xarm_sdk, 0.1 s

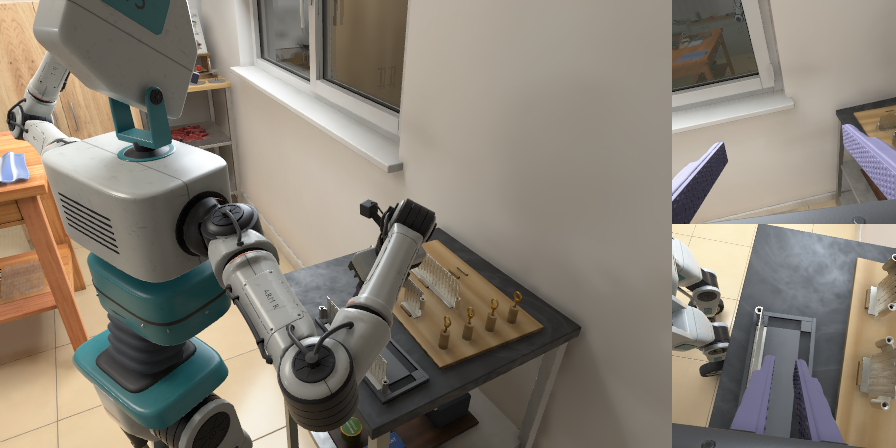R 253 -370 126, 18 42 -89, 92 -40 0, 22. L 376 251 464, 78 -46 -42, -51 -86 -1, 128. Base. Camera -376 -754 719, 70 51 -50, 59 -81 0
right.set_servo_cartesian([253.2, -370.2, 125.7, -180.0, -27.2, 66.3])
right.set_gripper_position(144)
left.set_servo_cartesian([375.9, 250.9, 463.7, -178.3, -65.5, -32.5])
left.set_gripper_position(850)
base.move(0.0, 0.0, 0.0)

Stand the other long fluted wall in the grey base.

right.set_servo_cartesian([308.4, -373.3, 125.2, -179.8, -27.1, 65.2])
right.set_gripper_position(163)
left.set_servo_cartesian([376.7, 250.7, 463.7, -178.4, -65.4, -32.4])
